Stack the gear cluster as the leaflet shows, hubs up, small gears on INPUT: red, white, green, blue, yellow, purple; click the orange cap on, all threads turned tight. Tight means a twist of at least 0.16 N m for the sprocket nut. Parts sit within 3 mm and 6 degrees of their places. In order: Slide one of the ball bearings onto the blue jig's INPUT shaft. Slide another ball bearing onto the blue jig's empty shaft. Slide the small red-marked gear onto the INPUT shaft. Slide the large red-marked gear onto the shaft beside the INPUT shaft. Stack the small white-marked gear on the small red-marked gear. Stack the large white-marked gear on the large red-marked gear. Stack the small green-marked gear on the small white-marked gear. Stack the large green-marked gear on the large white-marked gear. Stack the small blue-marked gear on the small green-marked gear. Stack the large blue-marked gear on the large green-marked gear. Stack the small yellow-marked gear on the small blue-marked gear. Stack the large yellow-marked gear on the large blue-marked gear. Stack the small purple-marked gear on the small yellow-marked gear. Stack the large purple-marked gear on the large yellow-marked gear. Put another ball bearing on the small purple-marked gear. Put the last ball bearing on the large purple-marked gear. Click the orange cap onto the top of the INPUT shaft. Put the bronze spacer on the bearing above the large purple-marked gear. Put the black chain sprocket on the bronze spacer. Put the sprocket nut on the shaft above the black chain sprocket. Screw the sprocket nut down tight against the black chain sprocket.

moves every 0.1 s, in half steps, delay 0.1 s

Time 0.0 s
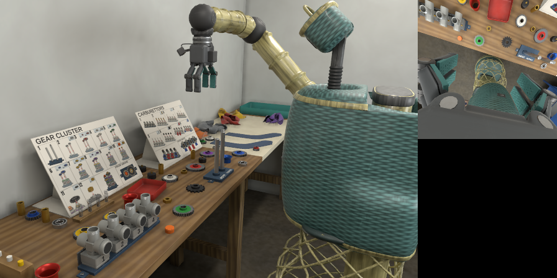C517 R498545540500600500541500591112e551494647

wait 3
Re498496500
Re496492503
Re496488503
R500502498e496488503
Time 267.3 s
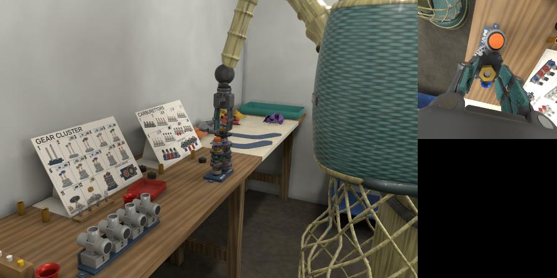C517 R520598621500600500402500522045e562428623

R500498500500390500500e553524557
R500498500500390500500
R500500498500390500500
R500500500500390500500
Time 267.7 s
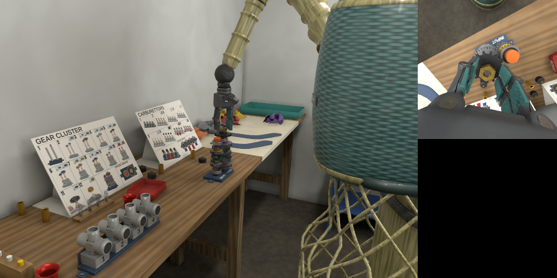C517 R520598621500600500418500442045e575434636

R502498502500390502500
R500498500500390502500e545532542
R500500498502392500500
R499500496502394500500
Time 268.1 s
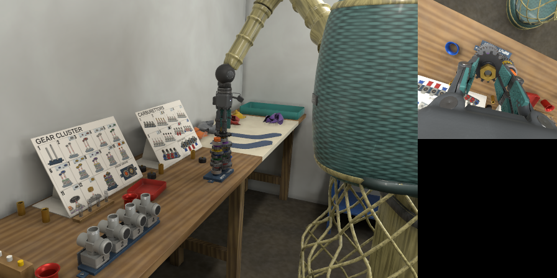C517 R520598622500600500487500401045e585442646

R500498498500396500500
R502498500500396500500
R502500500500396500500
R500500498500398500500
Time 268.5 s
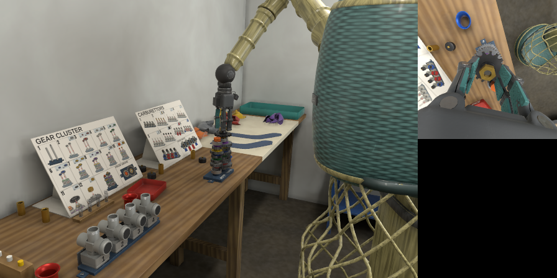C517 R521598622499600500561500421045e592448653

R498498498502398500500
R500498498502400500500
R502500500500400500500
R500500500500400500500
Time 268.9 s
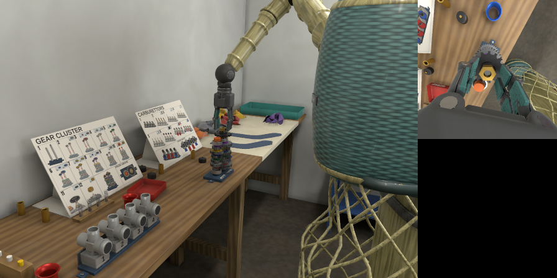C517 R520598622499600500599501485045e597453656

R500500500502404500500e505508505
R500498498502420500500e475472480
R499498496500442498500e454450462
R499498496500470498500e465464471
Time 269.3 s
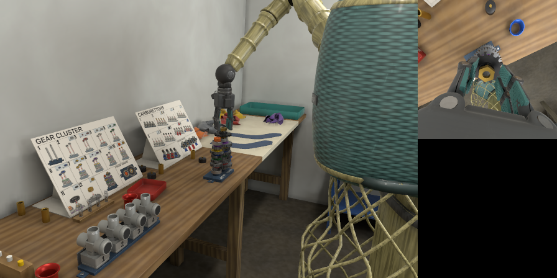C517 R520598622500600500590500543045e592449653

R499498496500490500500
hold
R502500502500500500460
R500500500500500500460
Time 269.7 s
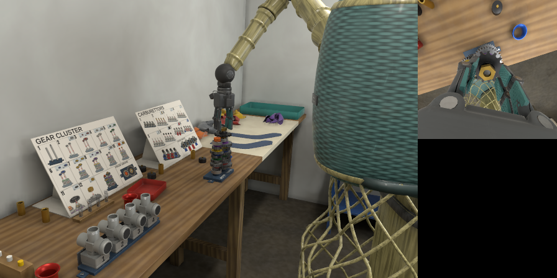C517 R521598622500600499588500547045e591448652

R497500496500500500460
R499498496500502500468
hold
hold
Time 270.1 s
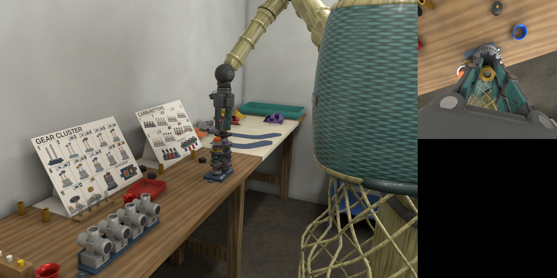C517 R520598622500600499588500547029e591448652

R502498498500512500500
R502498498500552500500
R502500498500590500500
R499500496500606500500
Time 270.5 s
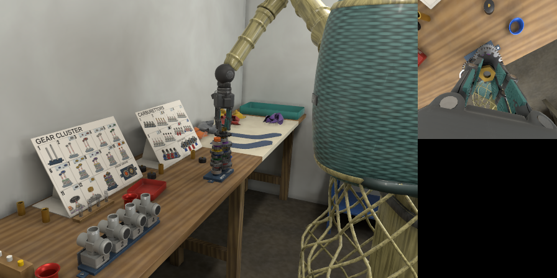C517 R520598622500600500599500512029e588445649

R499500496500608500500
R499500496500608500500e455462458
R499500496500606500500
R497500496500606500500e448462447
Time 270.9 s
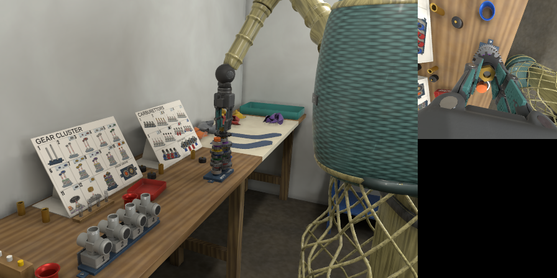C517 R521598622500600500578500437029e580437641

R497500496500608500500
R496500499500608500500e438464437
R496500499500606500500
R496500499500606500500
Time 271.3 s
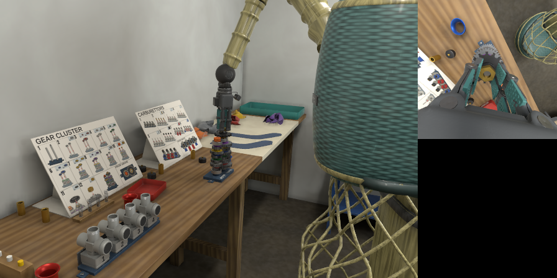C517 R521598622500600500508500400029e567430628

R496500499500608500500
R496502501500608500500e442482438
R496502501500608500500
R494502501502606500500
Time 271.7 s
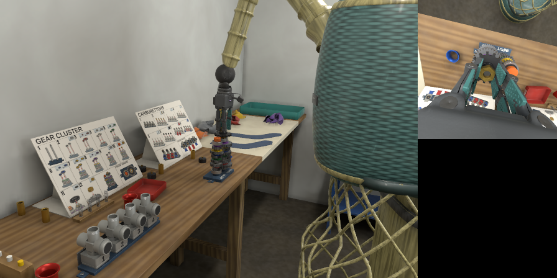C517 R521598621500600500434500425029e556426616

R496502503502606500500
R496502503502608502500
R497502505502608500500
R499502504502604500500
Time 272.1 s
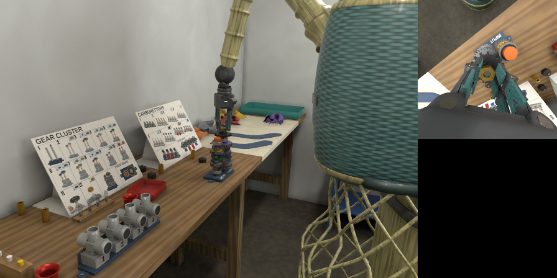C517 R520598621500600500400500496029e550425608

R499502504502602500500
R499502504502602500500
R501502504502602500500
R501502504500602500500
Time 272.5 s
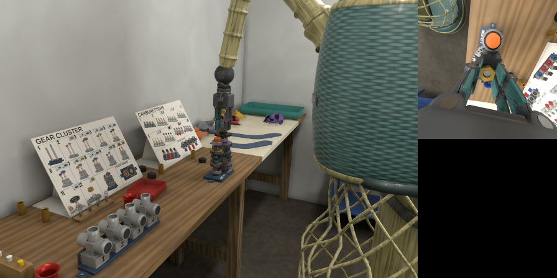C517 R520598621500600500425500566029e548424606

R501502504500602500500
R502502502502602500500
R502502502500600500500
R502502502500568500500
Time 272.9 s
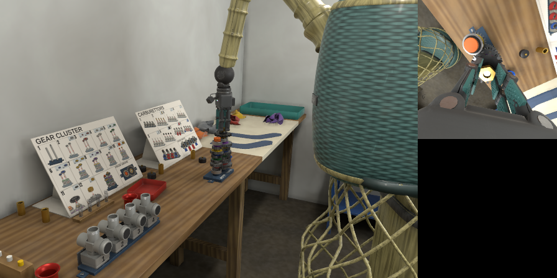C517 R520598622500600499492501600029e548424606

R504502501500528500500
hold
hold
R502502500500498500516
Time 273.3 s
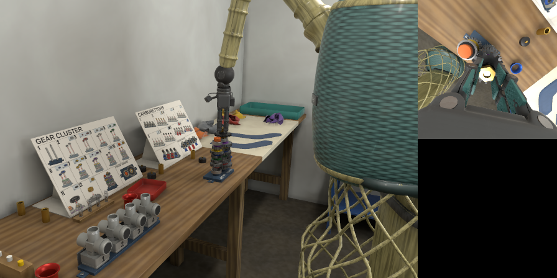C517 R520598622500600499504501600029e548424606

hold
hold
hold
R500498498500496500500
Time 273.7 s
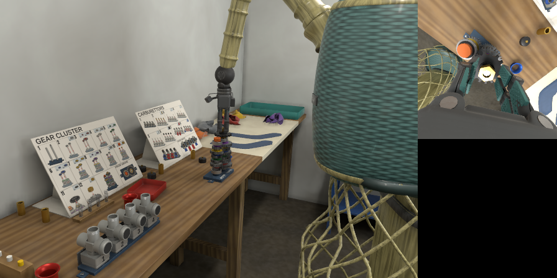C517 R520599622500600499504501600045e548425606

R502498498500462500500
R502500500500418500500
R500500500502396500500
R500500500502390500500
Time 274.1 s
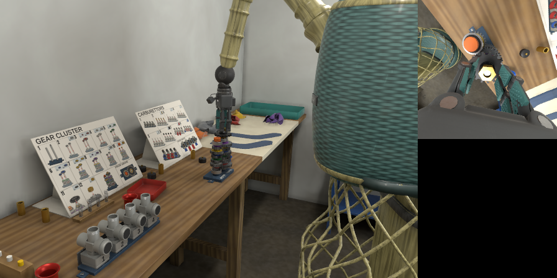C517 R520599622500600500455500589045e551425610

R500498498500390498500
R500498498500390500500
R502498500500390500500
R502500500500390500500
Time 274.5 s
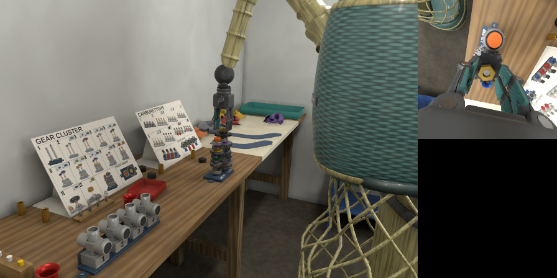C517 R520598622500600500403500526045e560427620

R500500500500392500500
R500500498500390500500
R500498498500390500500e558532562
R500498500500390500500
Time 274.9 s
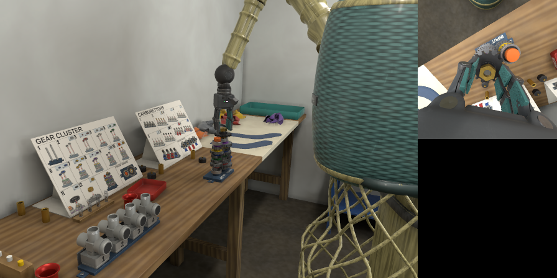C517 R520598622500600500416500446045e573433634

R502500500500390500500
R500500498500390500500
R500498498500392500500
R500498498500394500500e535528531
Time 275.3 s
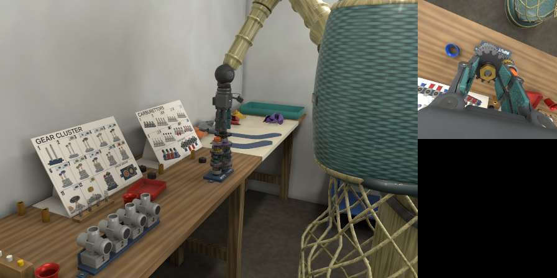C517 R520598622500600500483500401045e585442646

R500500498500394500500
R500500498502394500500
R502498500500394500500
R502498500500394500500
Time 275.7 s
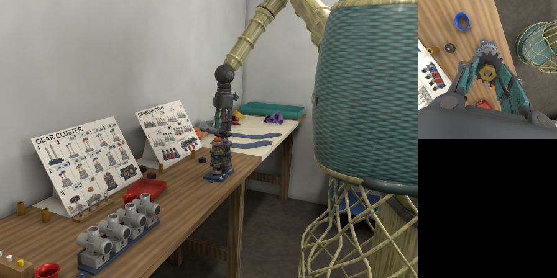C517 R520598622500600500559500419045e591448652

R500500498500396500500
R500500498500398500500
R500498498500400500500
R500498498500400500500
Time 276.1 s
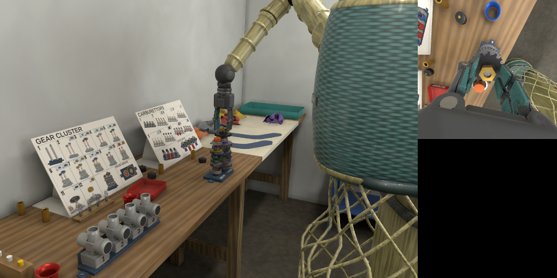C517 R520598622500600499599500483045e596453656

R500500498500404500500e505508505
R500500500500418500500e475472480
R500498498502438500500e454448460
R499498496502466500500e465462471
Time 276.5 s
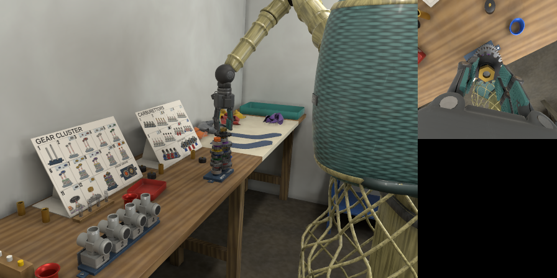C517 R520599622500600500590500543045e592449653

hold
hold
R500500502500500500460
R498500500500500500460
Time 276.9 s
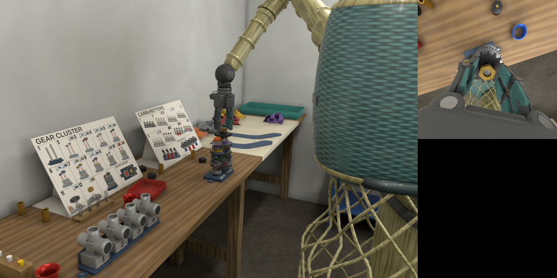C517 R521598622500600500588500547042e590448652

R497498496500500500460
R502498498500500500470
R502498498500510500500
R502498498500550500500
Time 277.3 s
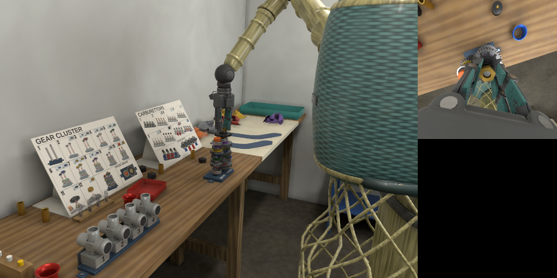C517 R520599622500600500589500545029e590448652

R501498496500588500500
R501498496500604500500e465466467
R499498496500608500500
R499500496500608500500
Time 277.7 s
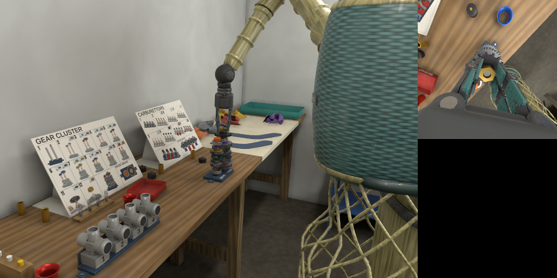C517 R521599622500600500597500474029e584441645

R499500496500608502500e455464454
R497500496500606500500e447460445
R497500496500606500500
R495500497500608502500e438464437
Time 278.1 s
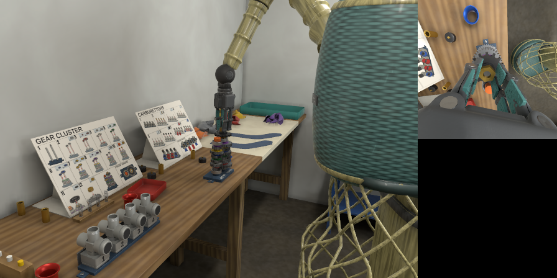C517 R521599622500600500549500413029e573433635

R496500499500608502500e436466435
R496500499500606500500
R496500499500606500500e442478436
R496500501500608502500
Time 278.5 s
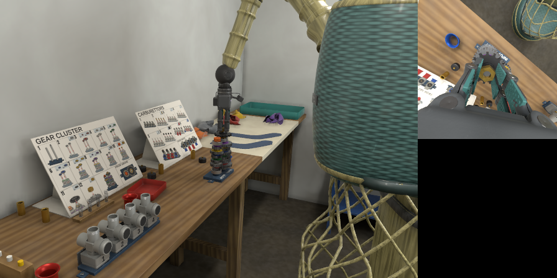C517 R521599622500600500471500404029e561427621

R494500501502608502500
R494500503502606500500
R496502503500606502500
R496502503502608502500
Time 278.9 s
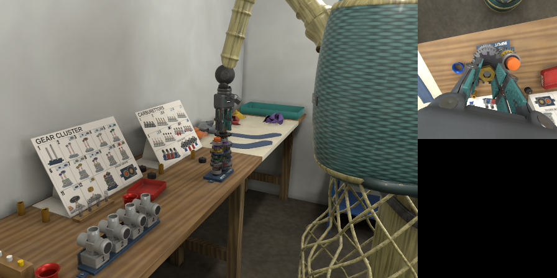C517 R521599621500600500411500455029e553425612

R497502505502606500500
R497502505502602500500
R499502504502600500500
R499502504502600500500
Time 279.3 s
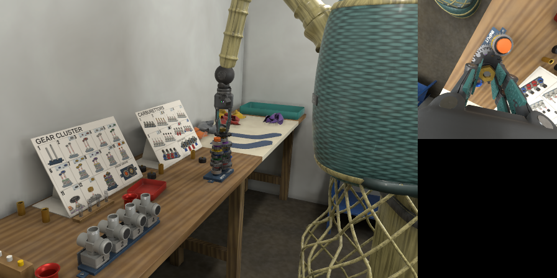C517 R520599621500600500405500530029e548425606

R501502504500600500500
R501502504500602500500
R503502504502602500500
R502502502502602500500
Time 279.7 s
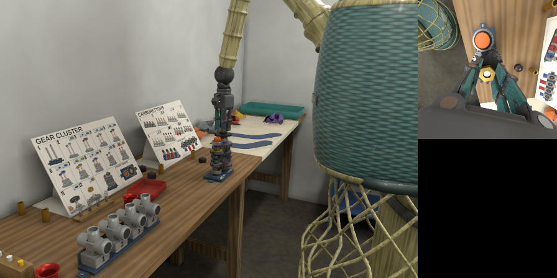C517 R520599621500600500452500588029e547425606

R502502502500602500500
R502502502500576500500
R504502501500534500500
R504502499500508500500
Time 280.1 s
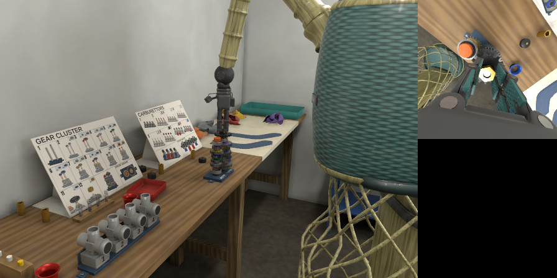C517 R520599622500600500503500600029e548425606

hold
R504502499500500500516
hold
hold
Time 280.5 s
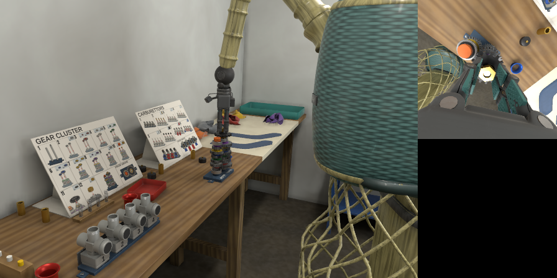C517 R520599622500600500504500600046e548425606

hold
R500498498500498500500
R500498498500470500500
R500498500500426500500
R500500500500398500500
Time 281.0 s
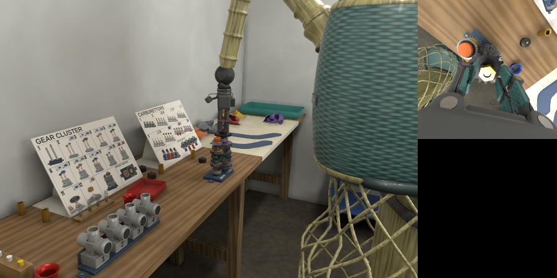C517 R520599622500600499488501599045e550425609

R500500500502390500500
R500500500502390500500
R500498498500390500500
R500498498500390500500
